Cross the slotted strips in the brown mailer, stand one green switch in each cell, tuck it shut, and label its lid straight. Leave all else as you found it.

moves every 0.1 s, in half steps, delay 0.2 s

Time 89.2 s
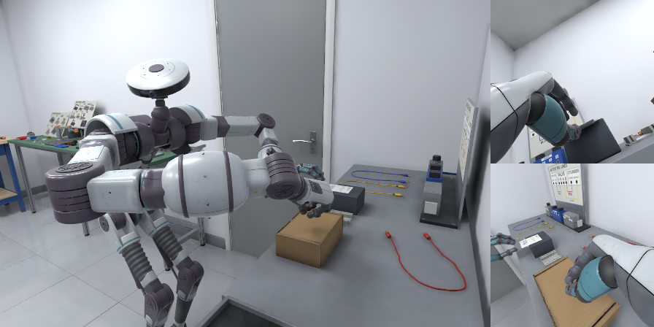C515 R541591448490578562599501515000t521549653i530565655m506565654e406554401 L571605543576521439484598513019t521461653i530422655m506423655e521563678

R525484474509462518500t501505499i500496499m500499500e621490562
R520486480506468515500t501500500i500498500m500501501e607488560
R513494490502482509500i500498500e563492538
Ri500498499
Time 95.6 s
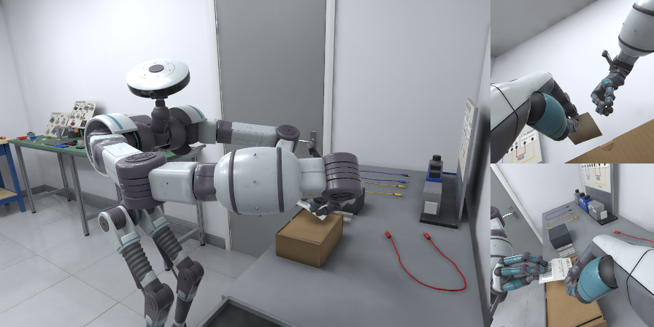C515 R546587442459569560588513546000t521550652i530564655m506563654e437553416 L541593472575521437484598513000t522451653i530437654m506435654e546571607

L494502489
hold
hold
hold
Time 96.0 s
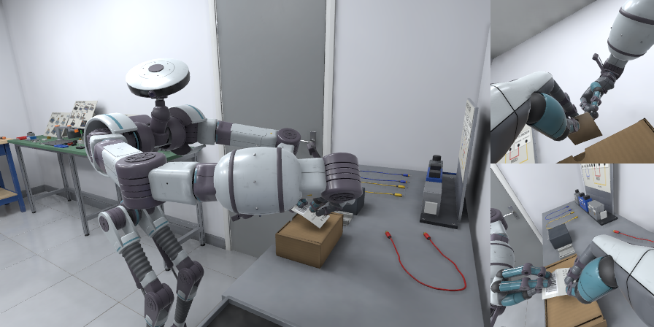C515 R546587442459569560588513546000t521550653i530564655m506563654e437553416 L538594464575521437484598513000t522451653i530437654m506435654e546573597

hold
R507510510 L506506495495498504500
R513518520 L514512495490494507500
R517522527 L515516494486492508500
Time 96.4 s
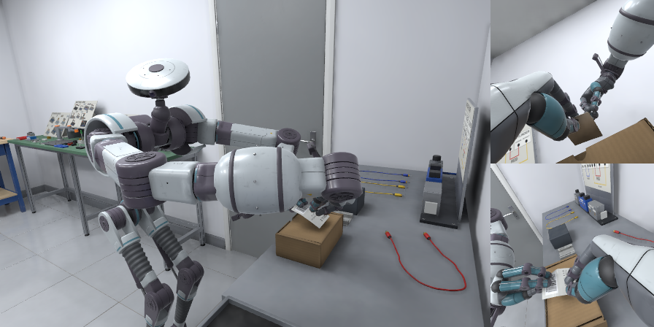C515 R546587442459569560588513546000t521550653i530564655m506563654e437553416 L538594464575521437484598513000t522451653i530437654m506435654e546573598

R516520525i500498500 L514514495486494508500
R512520523 L508512497492496506500e496514488
R509522523i499497499 L503510498
R508522521
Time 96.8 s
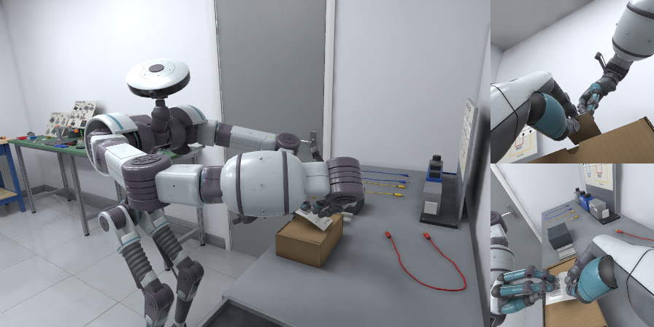C515 R549591447459569559588513546000t521550653i530564655m506563654e440556418 L541597463576520438478597504000t522451653i530437654m506435654e544579595

R509524518 L500506500
R506524511i500498499
R502526506
R500526503i500498499
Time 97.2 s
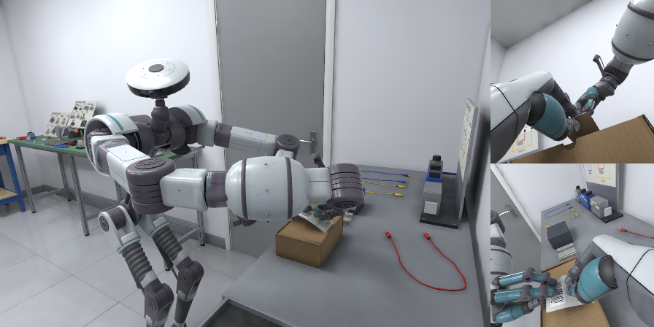C515 R551596451459569560588513546000t521549653i530564655m506563654e441558419 L541598463577520439477597502000t522451653i530437654m506435654e544580594

R498526501e497508500
R500516500
R499512498 Lt502491497i500507498m500503499
Lt501497499i500502499m500501499
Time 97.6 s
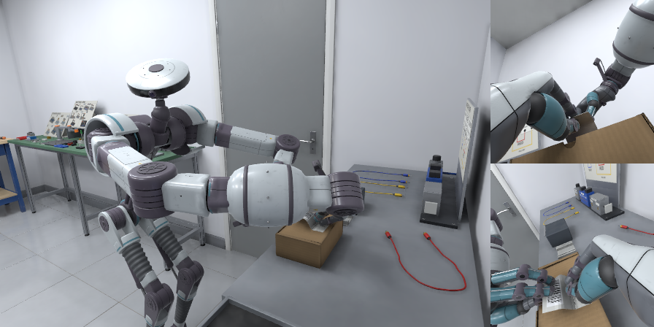C515 R552601452459569560588512546000t521550653i530564655m506562653e442561420 L541598463577520439477597503000t522451653i530437654m506435654e544580594

Lt500501500i500499500m500499500
hold
L502500499t500501500i500499500m500499500
Lt500501500i500499500m500499500
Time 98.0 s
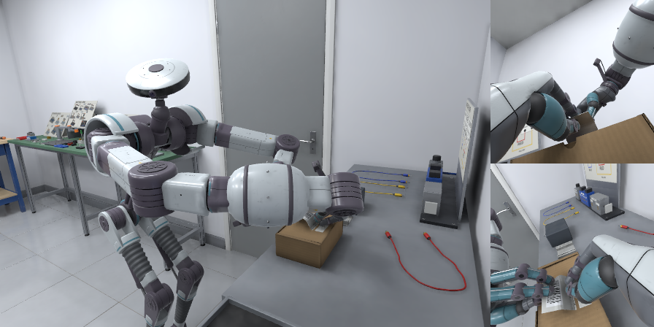C515 R552601452459569560588512546000t521550653i530564655m506561652e442561420 L541598463577520439477597502000t522452653i530436655m506435654e544580594

Lt500503500i500497500m500497500
Lt500508500i500491500m500492500
Lt500509500i500491500
Ri500498499 Lt500509500m500494501
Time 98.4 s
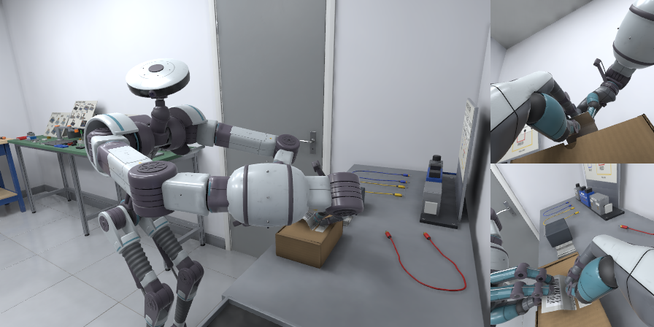C515 R552601452459569560588512546000t521550653i530564655m506561652e442561420 L541598463577520439477597502000t522454653i530434655m506433654e544580594

Lt500506500
hold
Li500499500
Lt500501501
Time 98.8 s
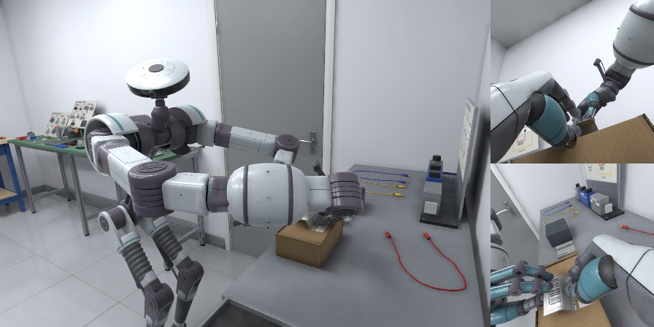C515 R552601452459569560588512546000t521550653i530564654m506561652e442561420 L541598463577520439477597502018t521464653i530426655m506425654e544580594

Lt500500501
Lm499500500
Lt500499500
Lt500498500
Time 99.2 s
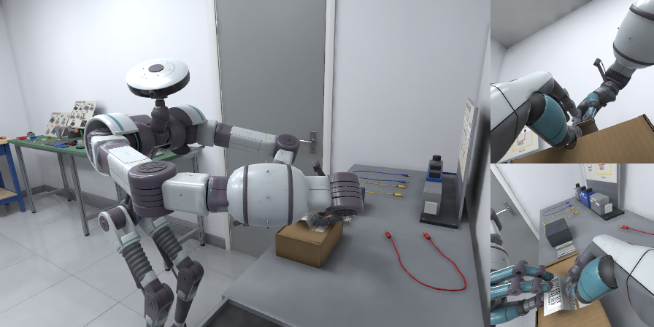C515 R552601452459569560588512546000t521550653i530564654m506561652e442561420 L541598463577520439477597502019t521464653i530425655m506425655e544580594

hold
L503502498t500498500
hold
Lt500499500
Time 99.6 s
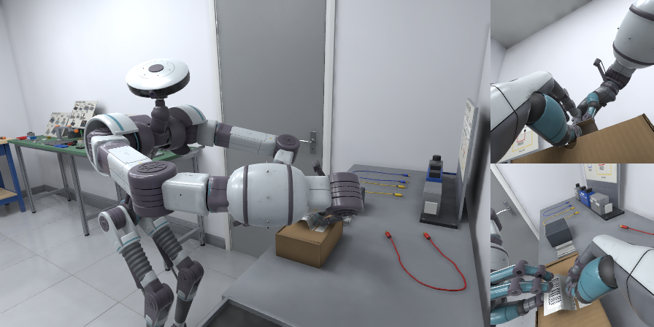C515 R552601452459569560588512546000t521550653i530564654m506561652e442561420 L541598463577520439477597502017t521463653i530425655m505425655e544580594

Lt500499500
hold
hold
L494498502
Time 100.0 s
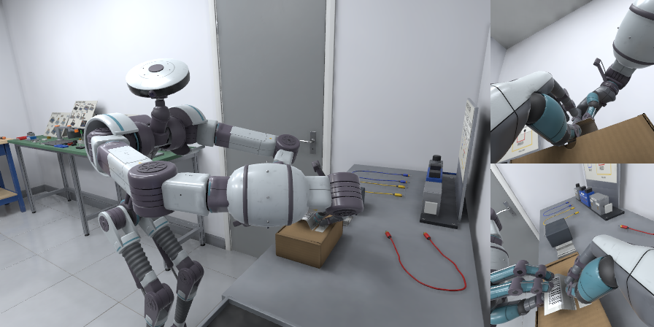C515 R552601452459569560588512546000t521550653i530564654m506561652e442561420 L541598463577520439477597502016t521461653i530425655m505425655e544580594

L484496509
L478496514
L475498516e502496503
R496510498 L471498521
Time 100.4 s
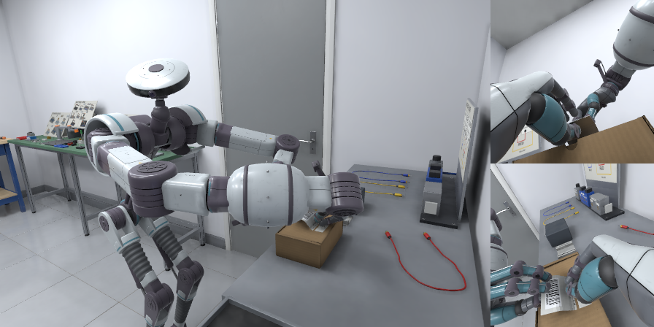C515 R552601452459569560588512546000t521550653i530564654m506561652e442561420 L540598464577520439477597503016t521461653i530425655m505425655e544580594

R491510502 L471496529t500498500
R480510510 L478496544
R469510518 L488492558e500510557
R461510524 L508488571e496512585
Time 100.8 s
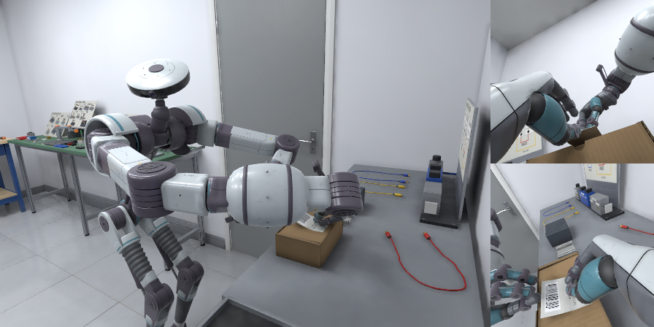C515 R551601452459569560588512546000t521550652i530564654m506562652e441561419 L534597468577520439477597503016t521461653i530425655m505425655e544580596

R457508527 L527486577t500501500i500499500m500498500e497496600
R455508531 L544486577503502500500t500505500i500495500m500495500e497470604
R455508531 L554484569507506500500t500508500i500492500m500491500e496454612
R458508531 L562482564511508502500t500511500i500489500m500489500e489446616
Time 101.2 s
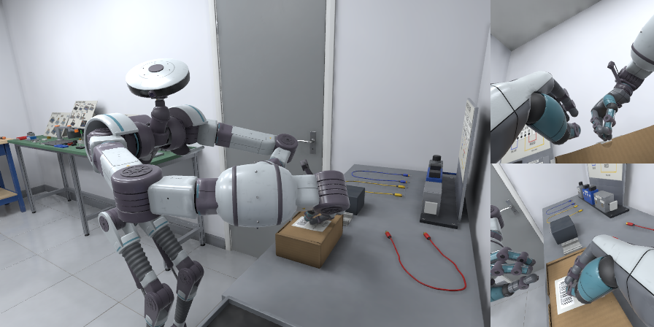C515 R544601457459570559588513546000t521550653i530564654m506561652e433561414 L534595483577520439476597503014t521459653i530425655m505425655e544581613

R467508532 L564482560512508503500t500509500i500491500e483442615
R491508534 L564484560512508503500e475446611
R514506529 L564484560514508502500e468450608
R536506511501500502500 L565484561514510502500e460454607
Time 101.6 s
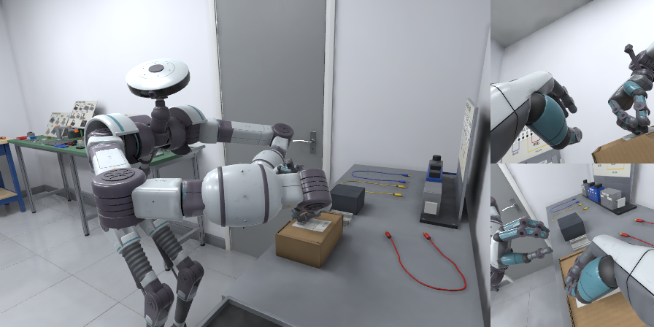C515 R536601463459570559588513546000t521550653i530564654m506561652e425561409 L547591497573526437476596511036t521470653i530414655m505414654e542570637

R550504490 L562484556512508503500e460458597
R559504472 L538490534508506504500
R561504462e559498539 L514498509
R555504457e556494538
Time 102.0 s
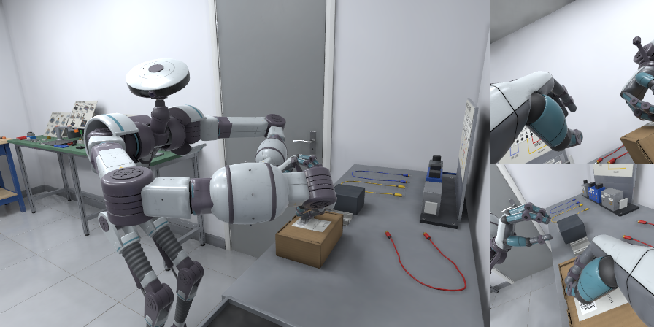C515 R542601466459569560588513546000t521549653i530564654m506560652e431562412 L560588510569533436476594522040t521472653i530412655m505412655e534560659

R545504457e548494534
R521506455e524500519
R497506452e501500502
R475506453e481500484
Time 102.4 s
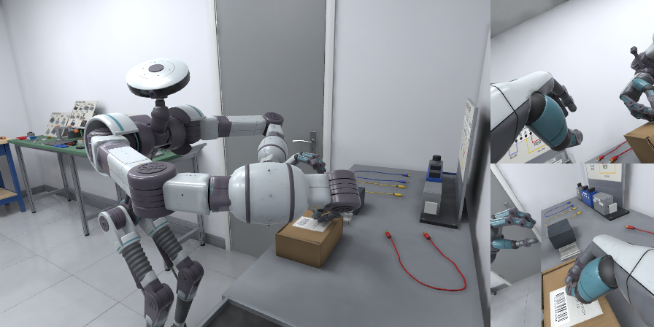C515 R553601457459568560588513546000t521549653i530564654m506560652e442561420 L562587511568534435475594523040t521472653i530412655m505412655e533559662

R463508460e468500474
R454510485
R447510509
R440510527
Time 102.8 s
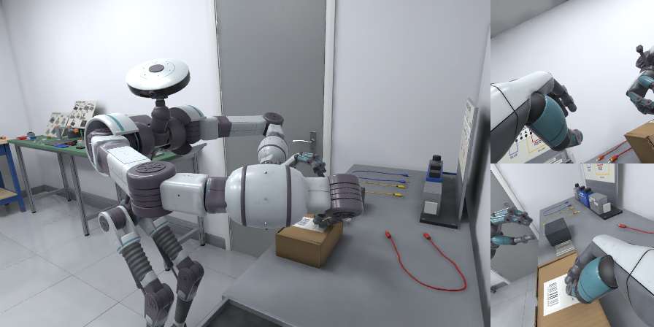C515 R550601449459569560588512546000t521550652i530564654m506562653e440560418 L562588511568534435475594523040t521472653i530412655m505412655e533559662

R439510535e433504463
R442508536e439502468
R449508533e449504475
R464508522e465502483
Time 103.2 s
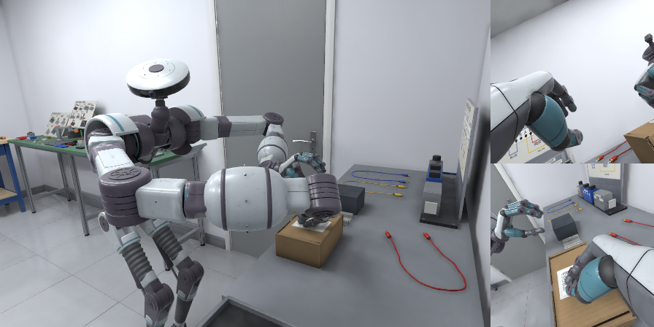C515 R538601453459569559588513546000t521550653i530564654m506561652e427561410 L562587511568534435475594523040t521472653i530412655m505412655e533559662

R480508513
hold
hold
hold
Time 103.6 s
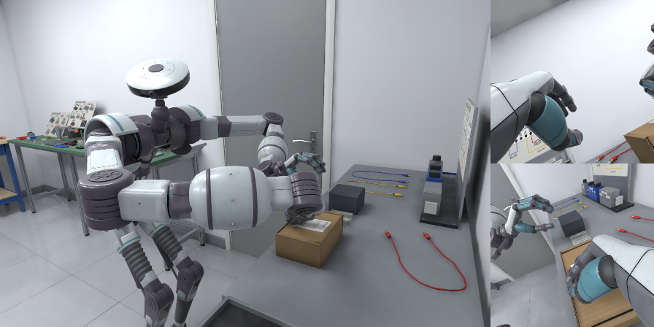C515 R530601458459569559588512546000t521550653i530564654m506561652e419561406 L561587511568534435475594523040t521472653i530412655m505412655e533559662

R495482496t501501500i500499500m500505502
R489460488497500500500t501492501i500509501m500509502
R476450471483500488500t500481501i500519500m500520501
R462456459467502475500t500479500i500518500m500517500e429446471
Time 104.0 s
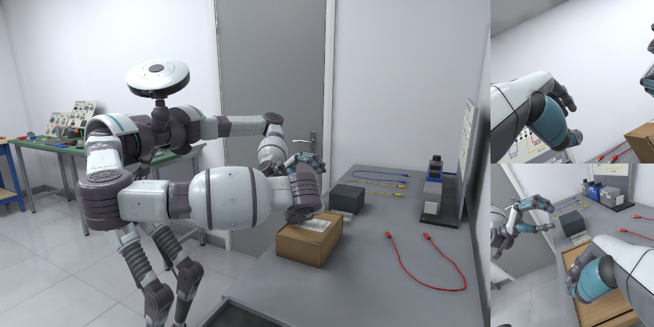C515 R530600458459569559588513546000t521550653i530565654m506563653e419561406 L562588511568535435475594523040t521472653i530412655m505412655e533559662

R451460447458502467500t500485500i500516500m500514500e408442466
R446466441457500465500m500510500e400454469
R446474438455500466500e399466475
R449470438455500466500e397466482
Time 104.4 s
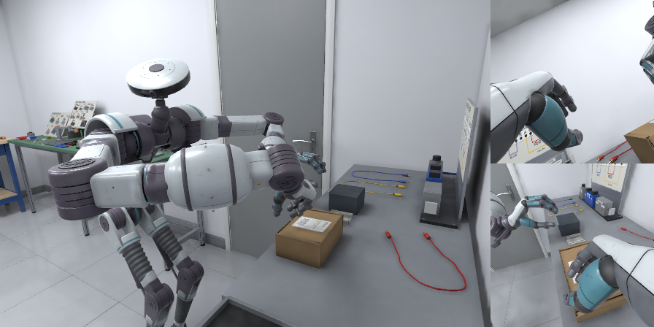C515 R523591449472585543590508543032t521530653i530583655m506582654e405551401 L562587511568534435475594523040t521472653i530412655m505412655e533559662

R448474439458500467500e395474486
R446474441458500467500e393482490
R443480440456502468500e392494495
R451472444459502468500e398492501
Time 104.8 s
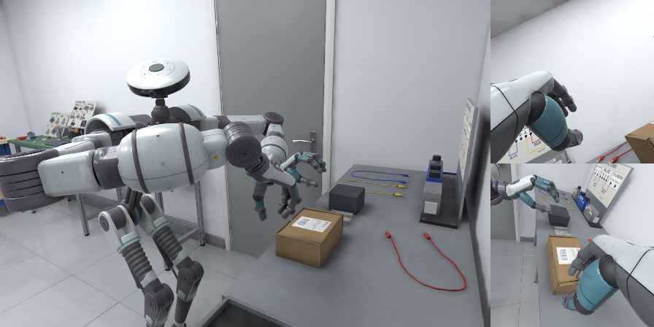C515 R513586434496599513591499541040t521528653i530588655m506588654e383544396 L562587511568534435475594523040t521472653i530412655m505412655e533559662

R469484465475500479500e437496502
Re478500501
R503504498498500501500
hold
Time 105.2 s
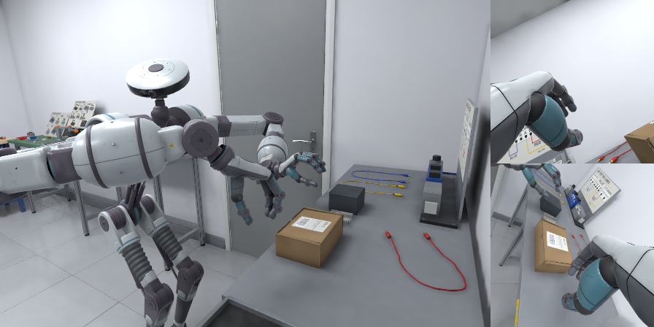C515 R504581422517597485591491541040t521528653i530588655m506588654e363542396 L561587511568534435475594523040t521472653i530412655m505412655e533559661

hold
hold
hold
hold
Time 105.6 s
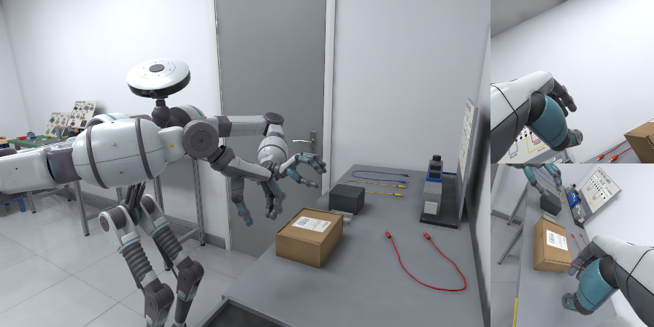C515 R504582422516597485591491542040t521528653i530588655m506588654e363542396 L562588511568535435475594523040t521472653i530412655m505412655e533559661

hold
hold
hold
hold
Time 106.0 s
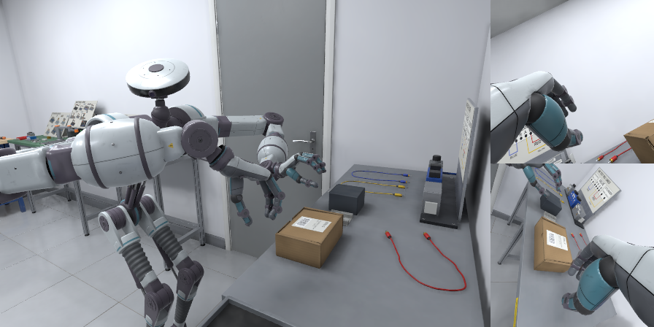C515 R504582422516597485591491542040t521528653i530588655m506588654e363542396 L562588511568534435475594523040t521472653i530412655m505412655e533559661

hold
hold
hold
hold
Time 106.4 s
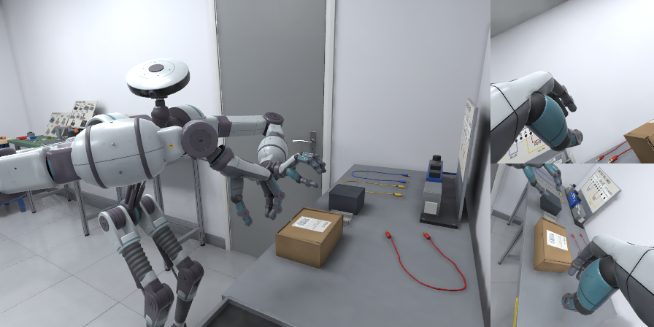C515 R504582422516597485591491542040t521528653i530588655m506588654e363542396 L562587511568534435475594523040t521472653i530412655m505412655e533559661

hold
hold
hold
hold
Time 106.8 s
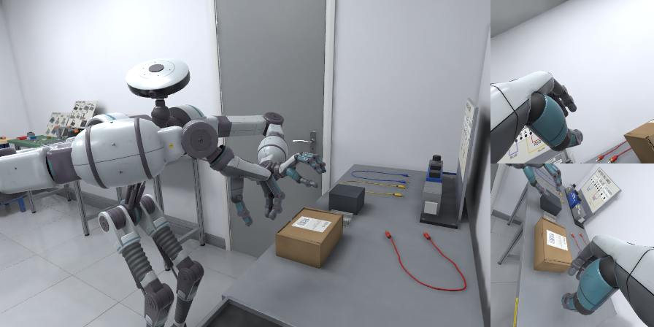C515 R504582422516597485591491542040t521528653i530588655m506588654e363542396 L562588511568534435475594523040t521472653i530412655m505412655e533559661

done
